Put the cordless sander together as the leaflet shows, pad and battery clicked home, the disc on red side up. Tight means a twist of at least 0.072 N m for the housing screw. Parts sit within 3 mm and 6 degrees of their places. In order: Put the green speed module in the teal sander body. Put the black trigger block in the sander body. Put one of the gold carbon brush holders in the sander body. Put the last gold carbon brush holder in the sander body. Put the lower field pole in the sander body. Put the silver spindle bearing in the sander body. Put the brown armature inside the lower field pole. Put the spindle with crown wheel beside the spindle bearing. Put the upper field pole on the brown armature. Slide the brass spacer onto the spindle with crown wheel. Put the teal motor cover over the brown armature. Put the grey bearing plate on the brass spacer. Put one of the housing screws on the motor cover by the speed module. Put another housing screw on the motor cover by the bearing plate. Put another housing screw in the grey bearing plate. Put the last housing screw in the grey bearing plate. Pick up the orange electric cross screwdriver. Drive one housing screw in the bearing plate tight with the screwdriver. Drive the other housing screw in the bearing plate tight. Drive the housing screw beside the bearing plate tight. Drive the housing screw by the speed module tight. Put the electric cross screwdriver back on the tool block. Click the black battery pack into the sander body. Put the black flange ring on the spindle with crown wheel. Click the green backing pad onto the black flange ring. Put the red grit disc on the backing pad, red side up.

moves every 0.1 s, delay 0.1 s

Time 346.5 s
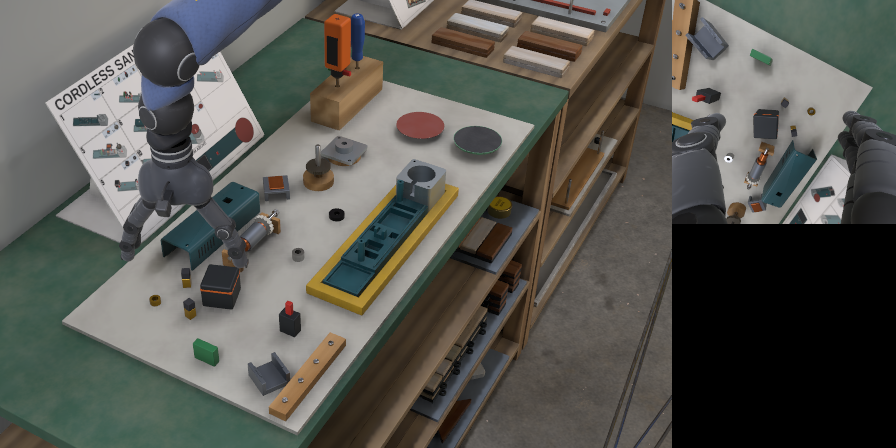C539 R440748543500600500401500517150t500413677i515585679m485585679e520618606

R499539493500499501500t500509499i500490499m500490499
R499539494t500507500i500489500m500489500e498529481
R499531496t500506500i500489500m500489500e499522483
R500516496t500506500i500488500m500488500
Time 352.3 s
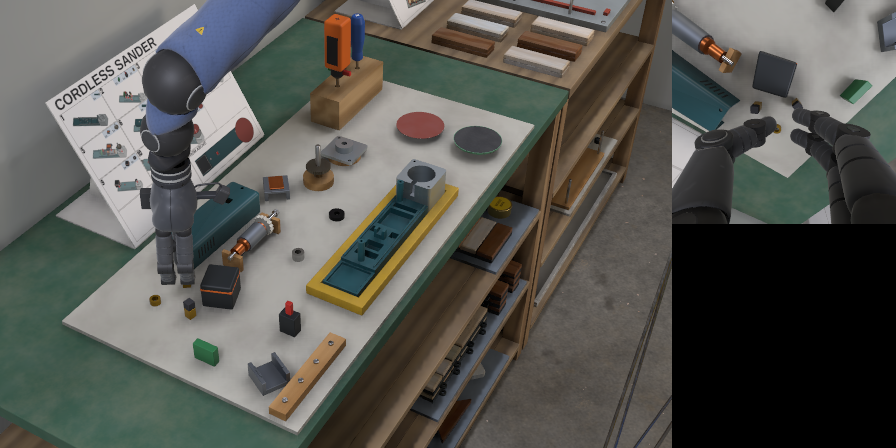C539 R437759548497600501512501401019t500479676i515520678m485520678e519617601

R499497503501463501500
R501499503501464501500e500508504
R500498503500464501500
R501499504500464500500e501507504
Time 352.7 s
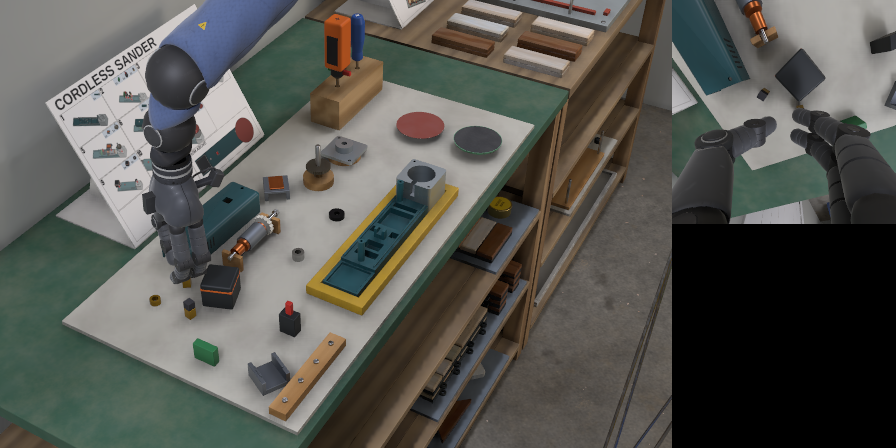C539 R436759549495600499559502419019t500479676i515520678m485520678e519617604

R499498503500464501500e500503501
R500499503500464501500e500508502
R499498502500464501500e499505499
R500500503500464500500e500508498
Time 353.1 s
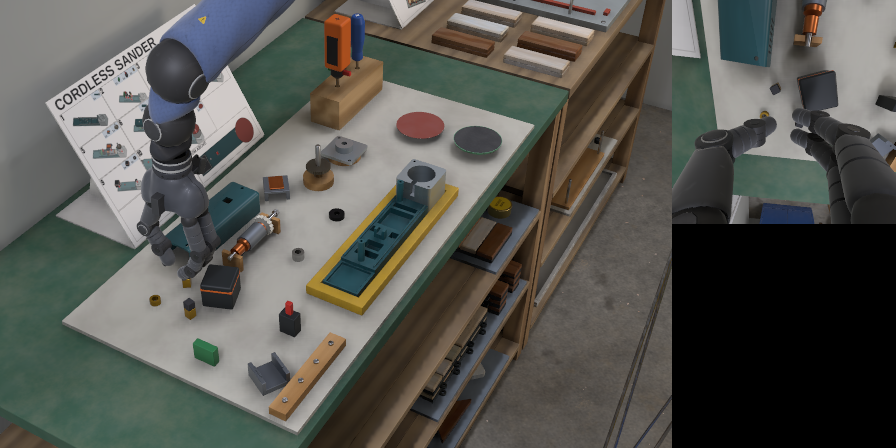C539 R436759551496600496591502459019t500479676i515520678m485520678e520617606

R501500503500465500500e499508498
R499496504500464501500e499505499
R499498503500464501500e499504495
R500499503500464500500e499507493
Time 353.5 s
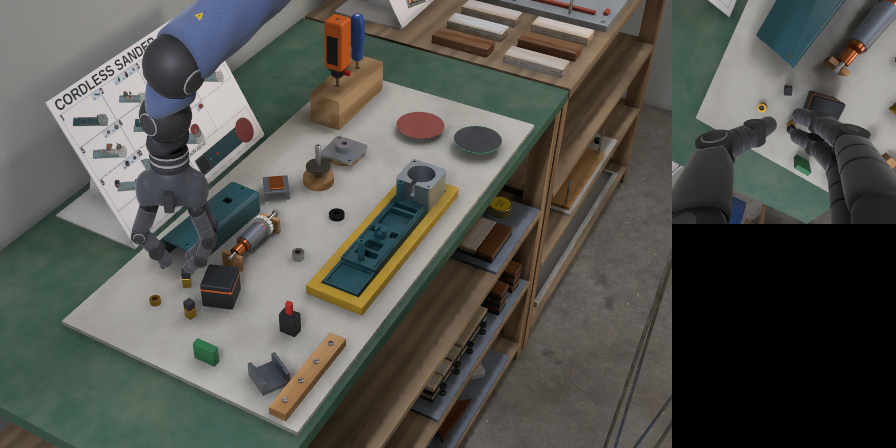C539 R435759553498600494600503509019t500479676i515520678m485520678e520618607

R500499502500465500500
R499499503500465500500e498508490
R499498503500464500500e500512492
R500499503500464500500e499512491
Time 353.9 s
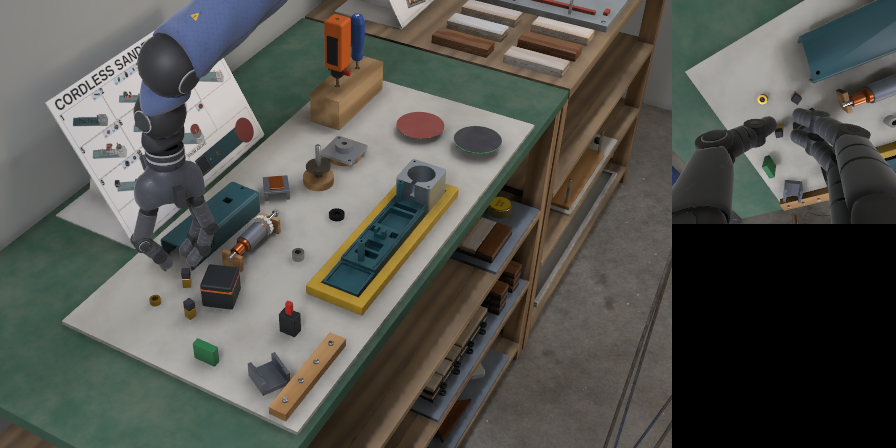C539 R434759554501600493582503557019t500479676i515520678m485520678e520618606

R500500504500464500500e499510489
R500499503500464500500e496506485
R500499503500464500500e497507485
R499498503500464500500e498509485
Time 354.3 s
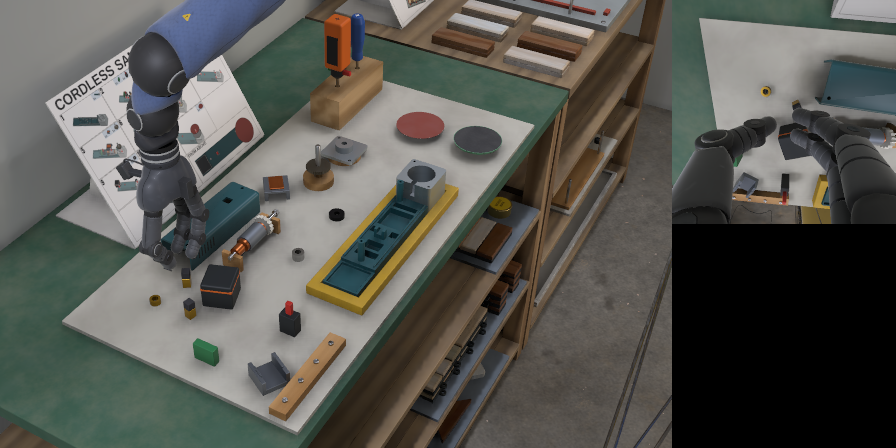C539 R434760556504600494543504590019t500479676i515520678m485520678e519620604

R500500504501464500500e498510484
R499499504501464500500
R500500504501465499500
R499501505501466499500
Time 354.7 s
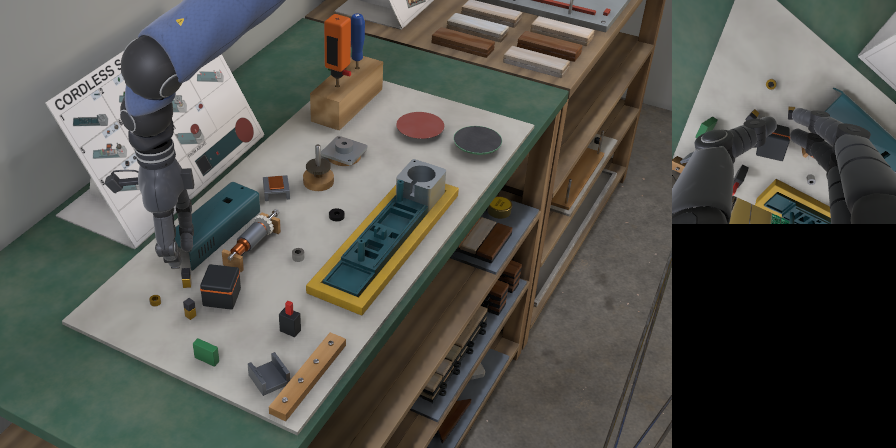C539 R433760558507600497486504599019t500479676i515520678m485520678e518620597

R500505503500474500500
R500507501500485500500
R501505501500494500500
hold
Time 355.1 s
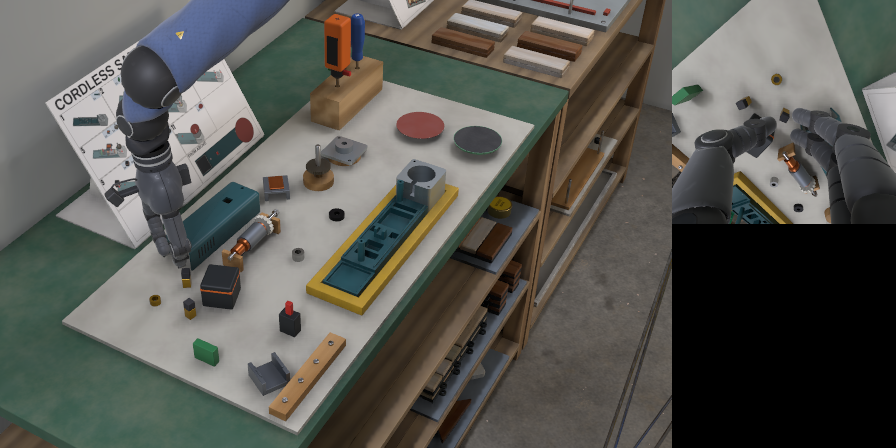C539 R433762560509600499457504590019t500479676i515520678m485520678e518619594

hold
hold
R502506498501498500500
R502513498501497499500
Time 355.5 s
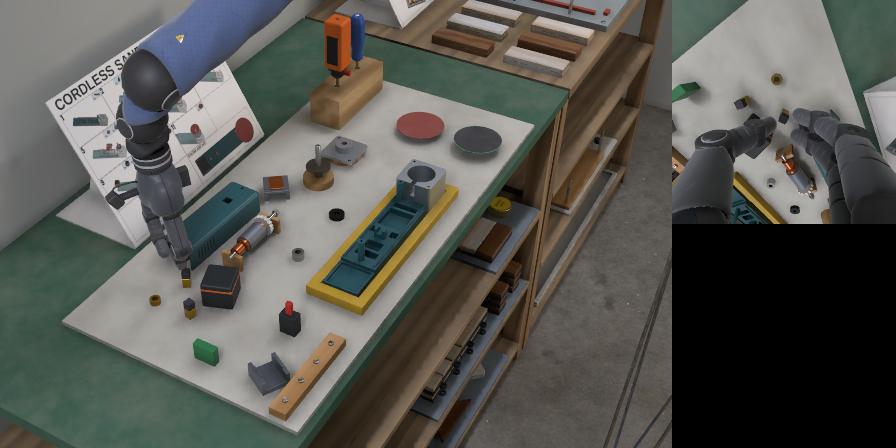C539 R433763560509600500455504589019t500479676i515520678m485520678e518620593

R503517497501496499500
R502515498501496499500
R502509498
R502502499501499500500
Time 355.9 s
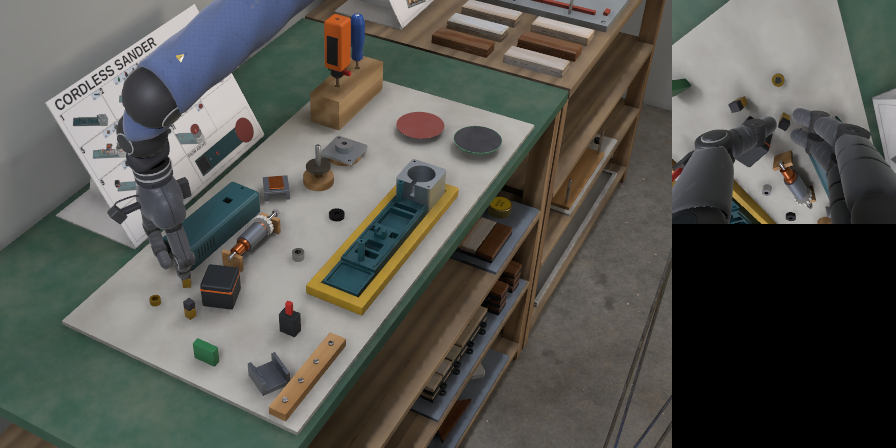C539 R433770559510599501450504587019t500479676i515520678m485520678e518625587

hold
hold
hold
R501501499
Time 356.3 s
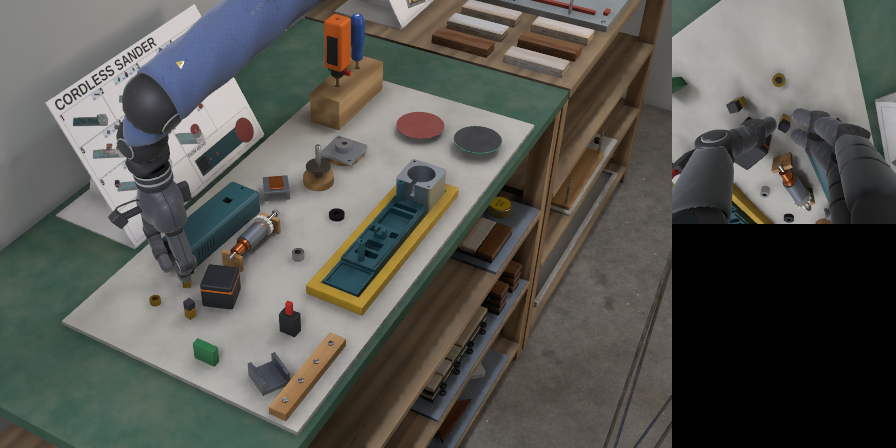C539 R433770560510599502450504586019t500479676i515520678m485520678e518625587

R502504499
R502505499
R502504499
R502504499
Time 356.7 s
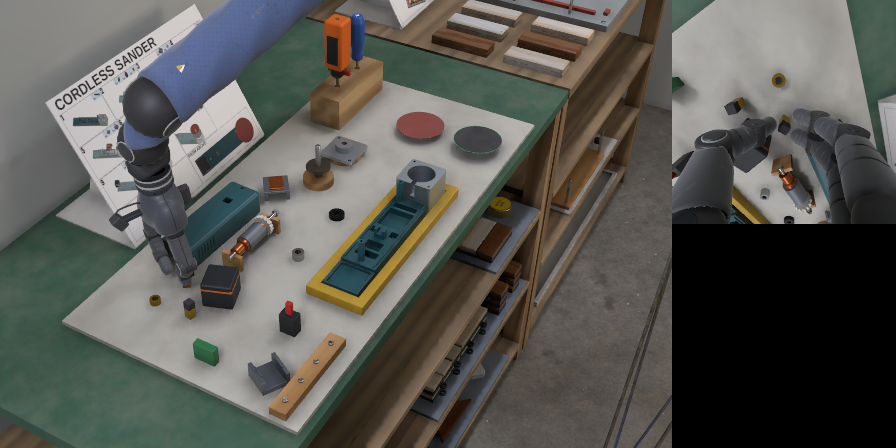C539 R433772559510599502450504586019t500479676i515520678m485520678e518627587

R502504500
hold
hold
hold
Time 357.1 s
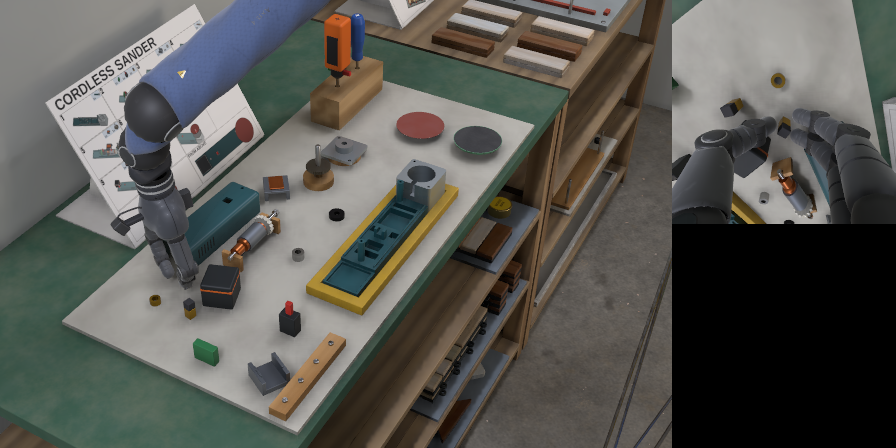C539 R434774560510599502450504586019t500479676i515520678m485520678e518628586

Rt500504501m500496500
hold
Rt500504500
Rt500505500m500496500
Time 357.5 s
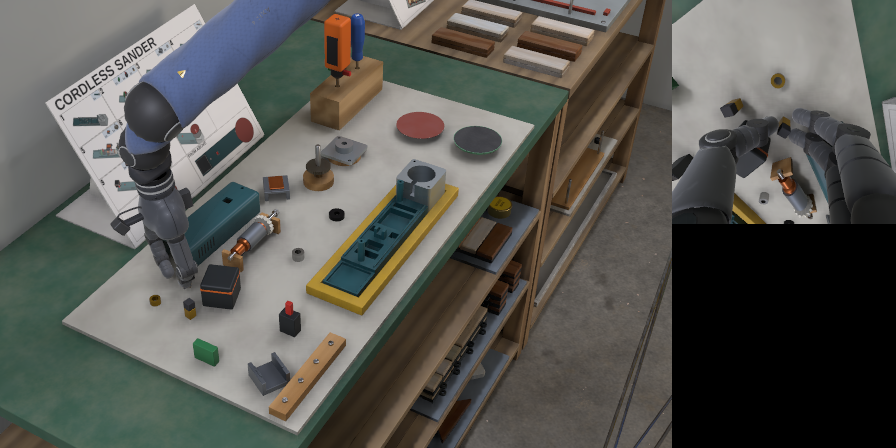C539 R434774560510599502450504586014t500482677i515520678m485517678e518628587

Rt500504499m500495499
Rm500495499
Rt500503499m500495499
Rt500504499m500494499
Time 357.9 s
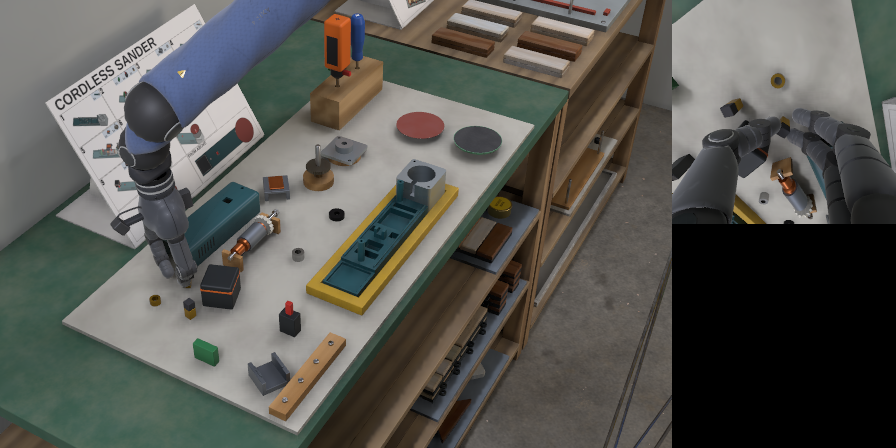C539 R434774560510599502450504586010t500485677i515520678m485514678e518628587

Rt500506498m500494498
Rm500493497
Rt500507497
hold
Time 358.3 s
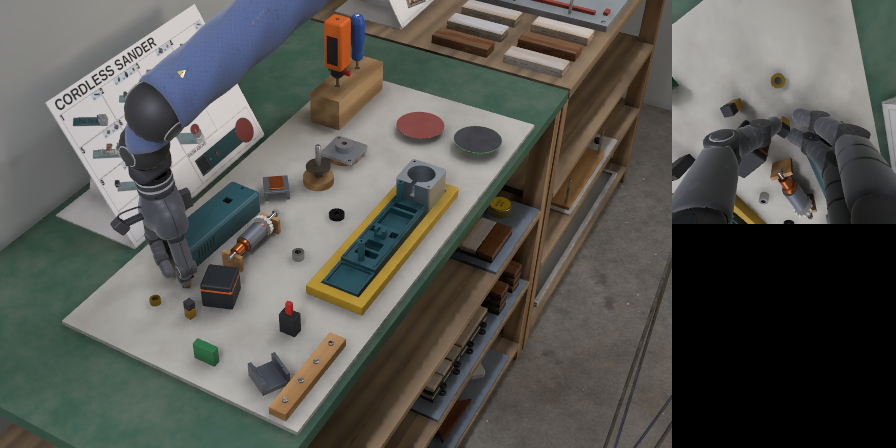C539 R434774560510599502450504586009t500486677i515520678m485514678e518628587

hold
R502496499
R502494499
R501490499
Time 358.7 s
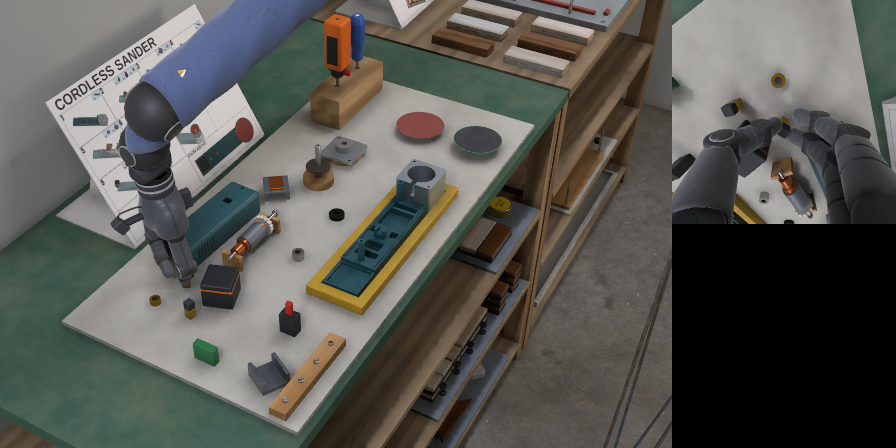C539 R434773560510599502450503586008t500486676i515520678m485515678e518627587

R502488499
R502486499
R502487499
hold
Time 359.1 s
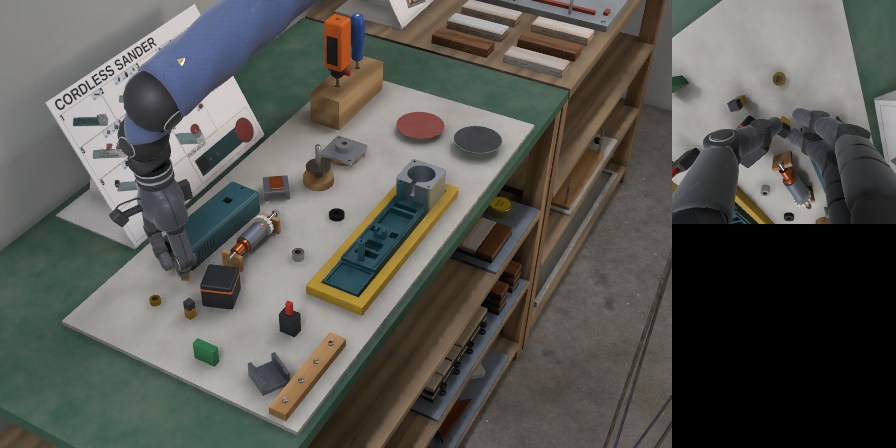C539 R434768560510599502450503586008t500486676i515520678m485515678e518623589

R501496499
hold
hold
R503499489
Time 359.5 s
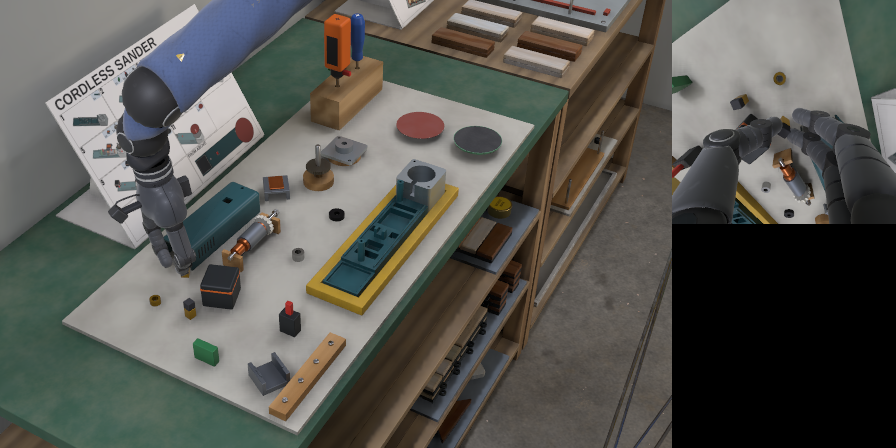C539 R434767560510599502450504586008t500486676i515520678m485515678e518623589

R504500478
R506502466501500501500
R506503460
R507504454502500501500
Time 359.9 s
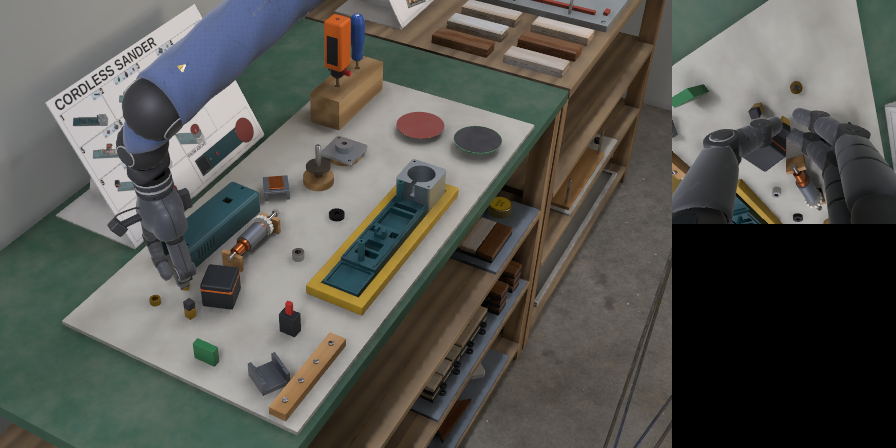C539 R435768550510600502450503587008t500486676i515520678m485515678e517623584

R506503457502500502500
R505505468
R504507482t500504498m500494498
R502504494t500503499m500493498
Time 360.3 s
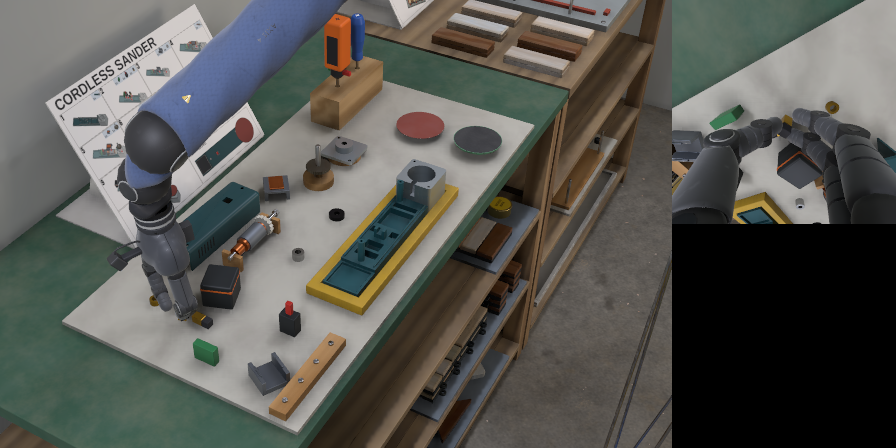C539 R437771535508600504450500587008t500487676i515520678m485515678e517626573

R501500498t500502499m500493497
hold
Rt500501500
R502498499500500501500
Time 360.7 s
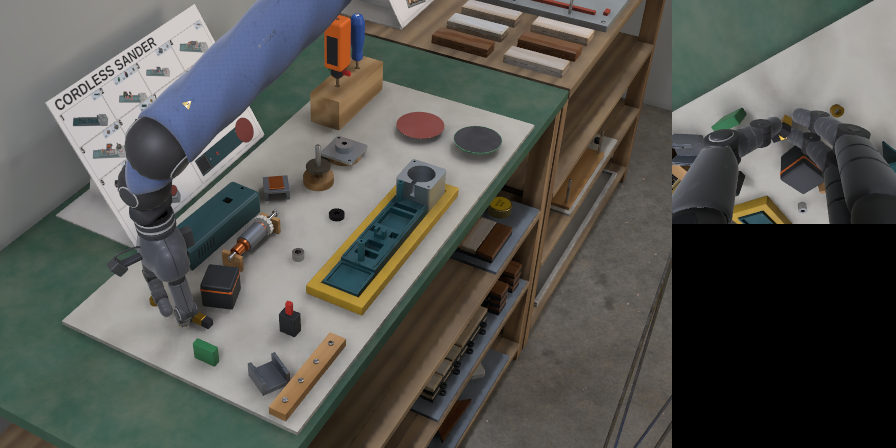C539 R437771534508600504450500587009t500486676i515520678m485514678e517627572

R503500500499500505500
R503500500499500511500
R504500501498500513500e500493538
R505500499498500514500
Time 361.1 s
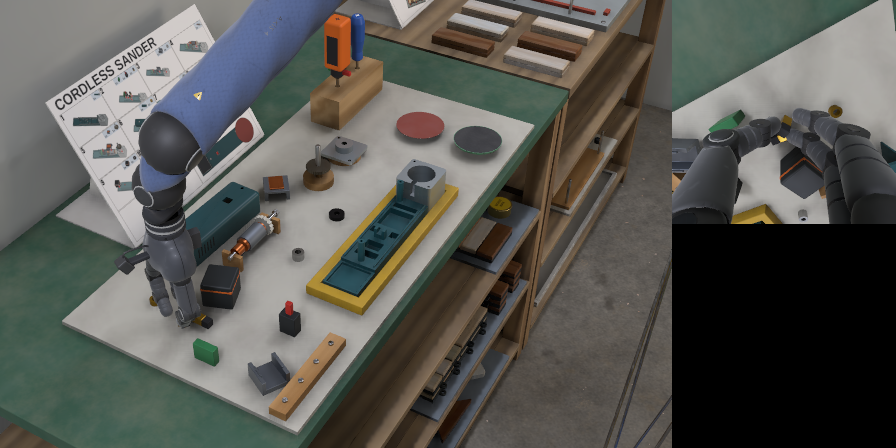C539 R437772534496600503450495586009t500485677i515520678m485514678e517623583

R503500500498500512500
R503499499498500510500
R503500498499500509500
R503500498499501509500
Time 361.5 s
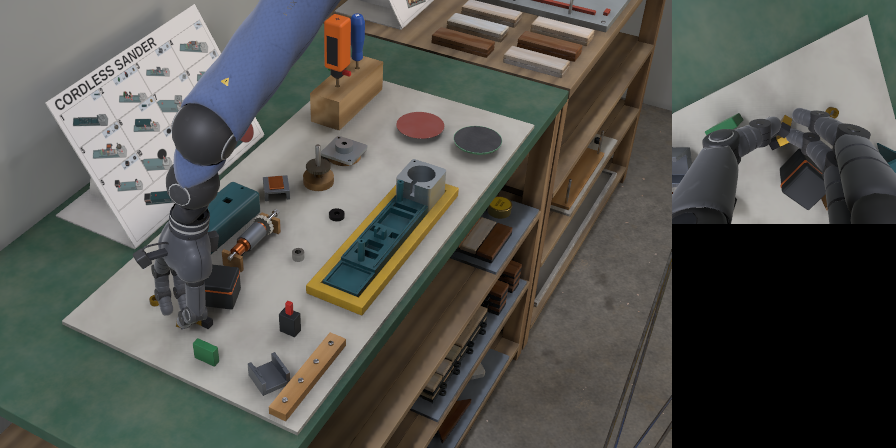C539 R437772534482598501451490587009t500485677i515520678m485514678e518620591

R503500498499500509500e503505517
R503500500499500509500
R504501500498500510500e503512520
R503500499498500510500e504514521
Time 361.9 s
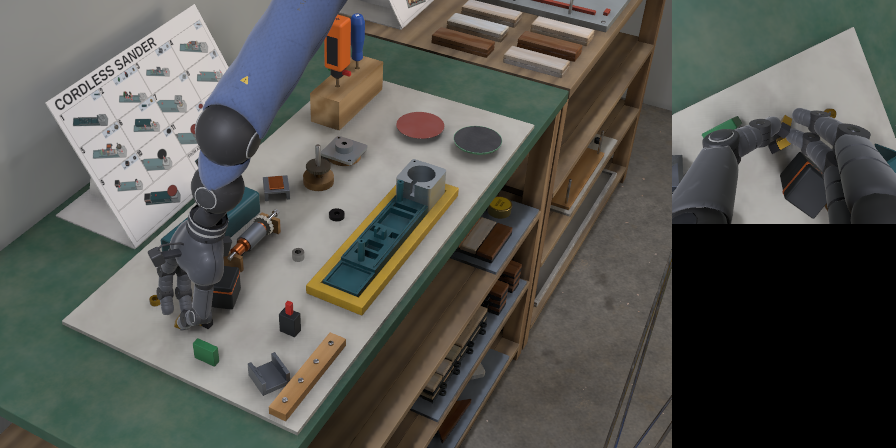C539 R438773534468595499453485587009t500485677i515520678m485514678e519621600

R503500500499500509500
R502499499499500509500
R503501499499500509500
R503500498499500509500
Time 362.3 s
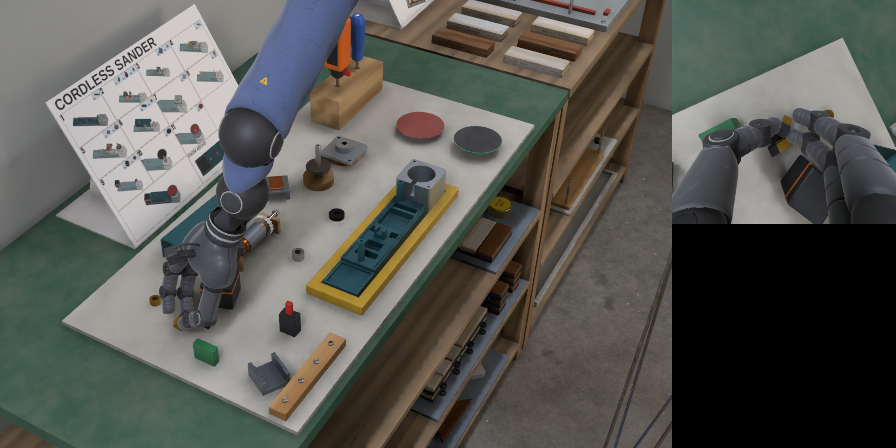C539 R438773534457590498455481587009t500485677i515520678m485514678e520623606

R502499499499500506500
hold
hold
hold
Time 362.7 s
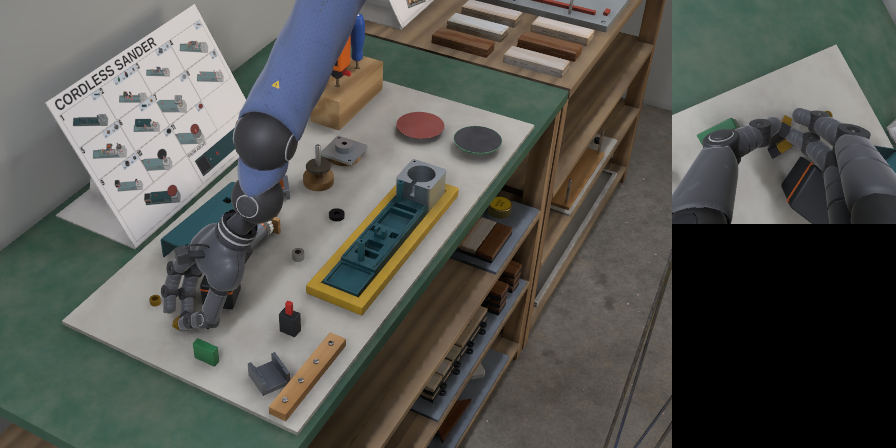C539 R438773534451587497457479588009t500485677i515520678m485514678e521623608

Rt500497499m500503499
hold
Rt500497499
Rt500496499m500504500
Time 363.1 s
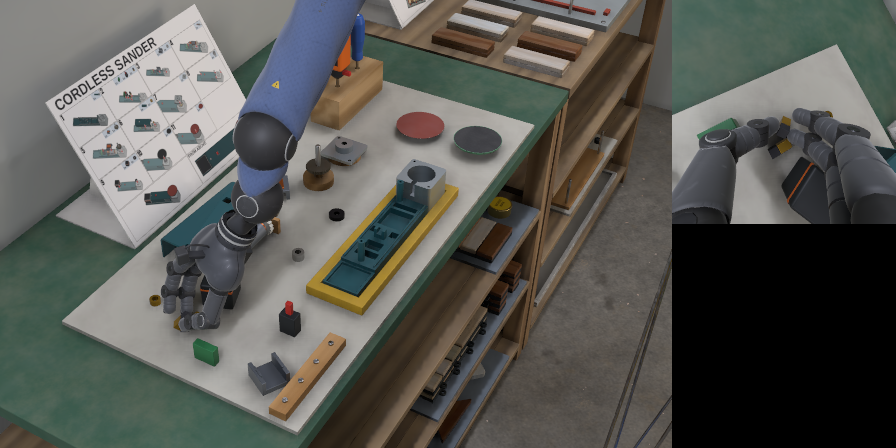C539 R438773534451587497457479588013t500482676i515520678m485516677e521623608

Rt500495500m500504501
hold
Rt500499501
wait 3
R502496499
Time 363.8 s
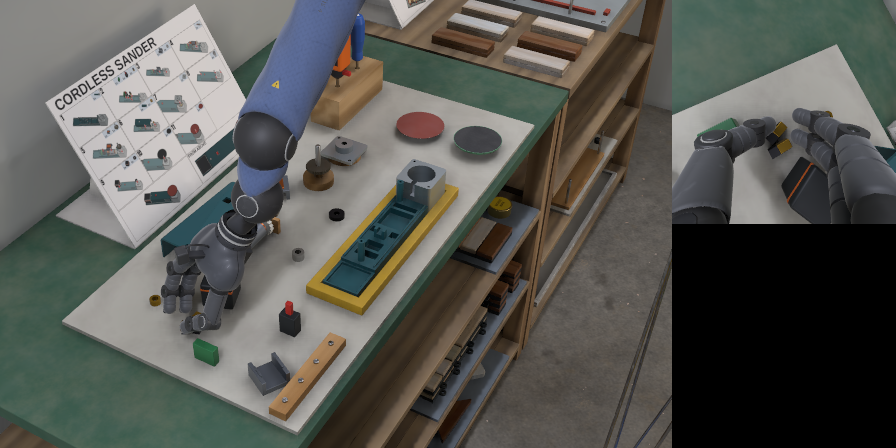C539 R438773534451587497457479588019t500478677i515520678m485520678e521623608

R503492499
R505487499
R507483499
R509478499
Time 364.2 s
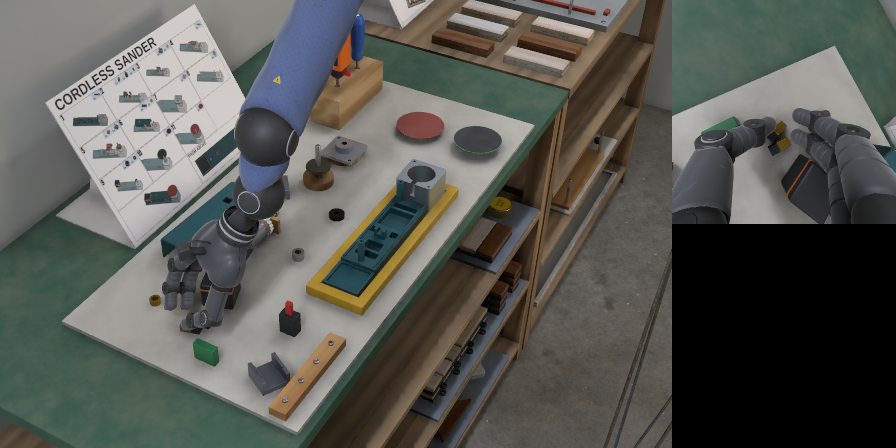C539 R440770534451587497457479588019t500478677i515520678m485520678e521620610

R511476499
R507483499
R503493499
hold
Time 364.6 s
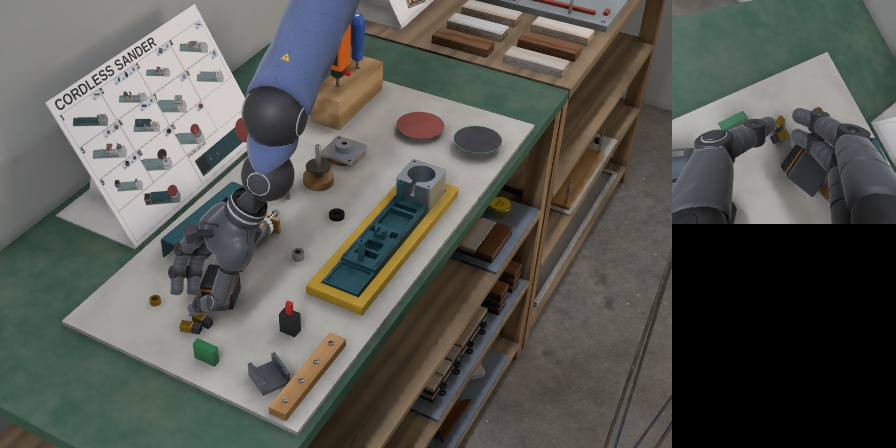C539 R443762534451587497457479588019t500478677i515520678m485520678e521615612

hold
hold
hold
R498499499501501495500
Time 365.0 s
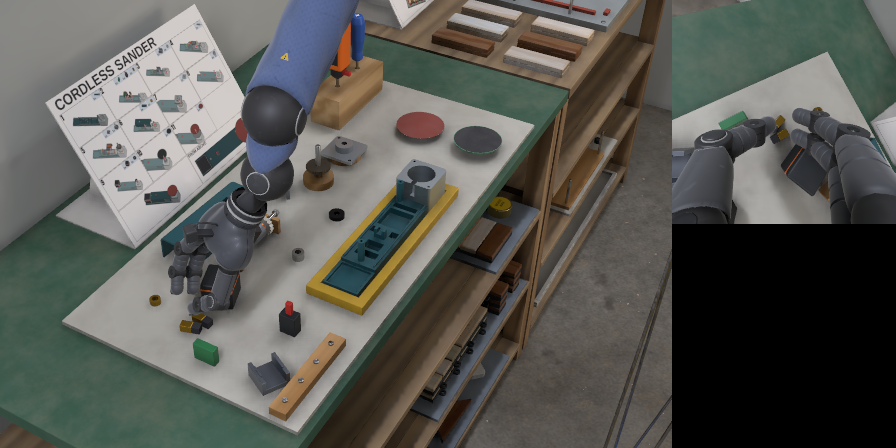C539 R443763534451587497457479588019t500478677i515520678m485520678e521615612

R495501499501502488500
R491502498500502482500
R490502498500503477500
R489502499501503475500
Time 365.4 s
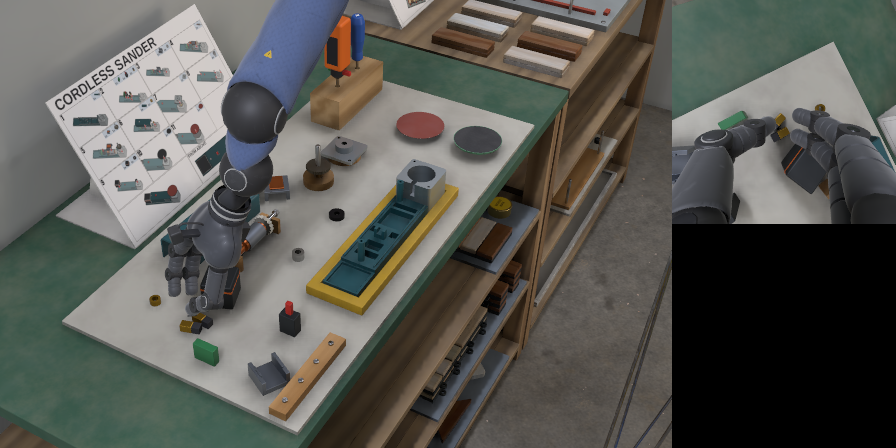C539 R440764534468595498455487589019t500478677i515520678m485520678e520617605

R490502498501503476500
R492503498501503482500
R496503498501502489500
R499501499500501495500
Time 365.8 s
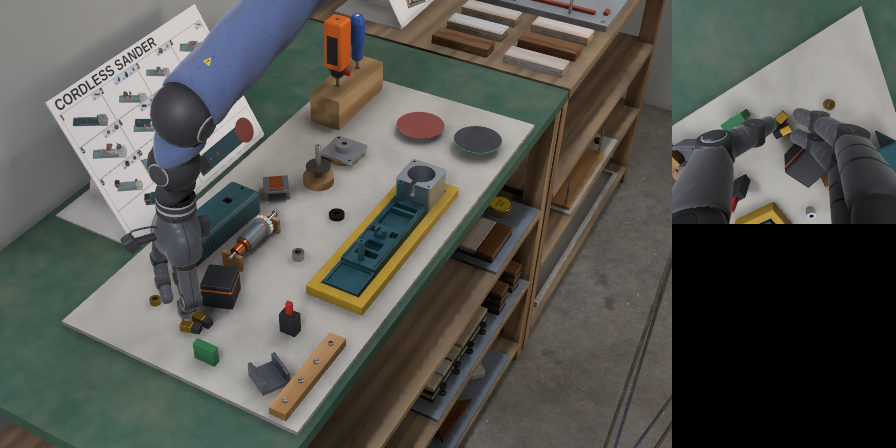C539 R437766534496600499457499590019t500478677i515520678m485520678e518622591

hold
hold
R501500499501500500500
hold
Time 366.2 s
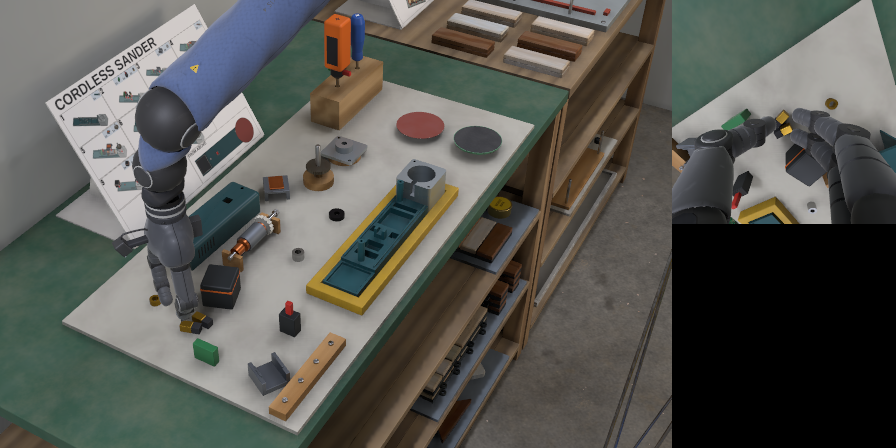C539 R437766534500600499458501591019t500478677i515520678m485520678e518624588

hold
R503498497500508500500t500496500i500505500m500505500
R506498495500517500500t500488500i500513500m500513500
R508499493500526500500t500487500i500513500m500513500
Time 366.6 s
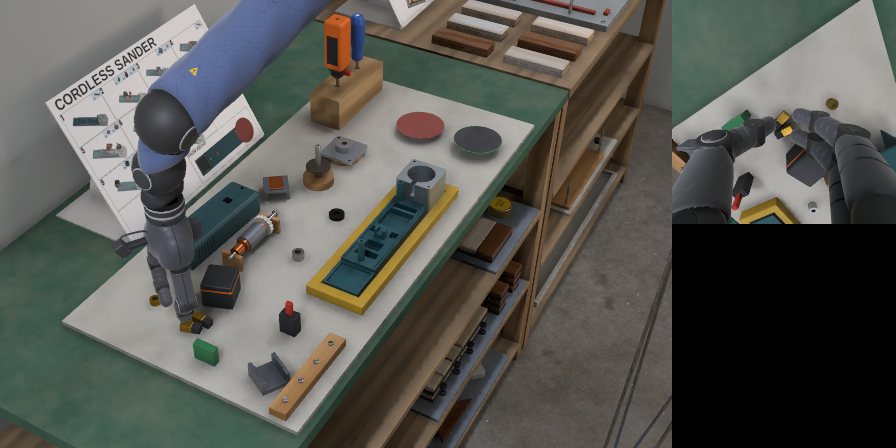C539 R437766534501600500461500592021t500477677i515521678m485521678e518624587

R508499490500532500500
R508498490500535500500
R508498490500536500500
R507499492500535500500
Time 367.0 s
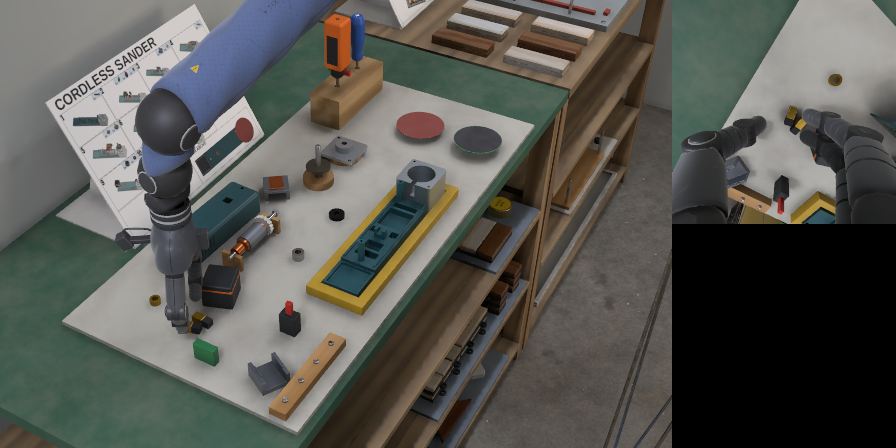C539 R440766531501600500503500600046t500465677i515533678m485533678e518629589

R506499492500535500500
R507499492500536500500
R507499492500536500500
R507498492500536500500
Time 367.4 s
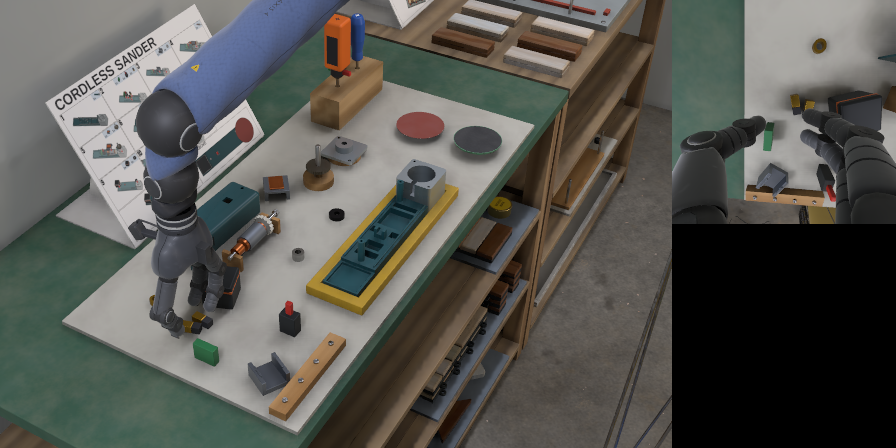C539 R442766528500600499552500586047t500465677i515534678m485534678e519635592

R507499492500535500500
R506498492501535500500
R507499492501536500500
R507499491500536500500
